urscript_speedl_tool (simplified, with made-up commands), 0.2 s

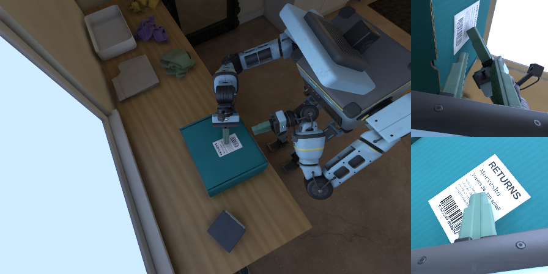R 15 813 341, -1 70 -71, -100 -1 0, 0. L 141 765 365, -94 27 -20, -27 -96 -4, 30. Base. Camera 1755, -9 91 41, 100 9 0

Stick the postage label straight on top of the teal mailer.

right: speedl(in_tool([0.016, -0.012, -0.027, 0.00, 0.00, 0.00]), a=5)
right: rq_move(255)
left: speedl(in_tool([0.000, 0.000, 0.000, 0.00, 0.00, 0.00]), a=5)
left: rq_move(186)
set_base([0.000, 0.000, 0.00])
